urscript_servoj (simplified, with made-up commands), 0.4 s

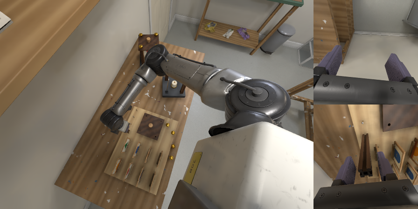R joints 63 28 -100 102 61 -74 -17, 424 -82 159, 0 0 -100, -99 -14 0, 48. L joints 76 101 -103 122 77 -66 23, 279 518 287, 0 0 -100, 0 100 0, 94. Torso joints 617. Base. Head -62 68. Camera 186 -50 860, 17 -33 -93, -89 -46 0
right: servoj([1.1038, 0.4861, -1.7450, 1.7848, 1.0630, -1.2993, -0.2993])
right: rq_move(123)
left: servoj([1.3265, 1.7665, -1.7985, 2.1345, 1.3493, -1.1534, 0.4099])
left: rq_move(0)
set_torso([0.617])
set_base([0.000, 0.000, 0.0000])
set_head([-1.0879, 1.1949])

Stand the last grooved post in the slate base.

right: servoj([1.1072, 0.4833, -1.7555, 1.7791, 1.0630, -1.2895, -0.2976])
right: rq_move(232)
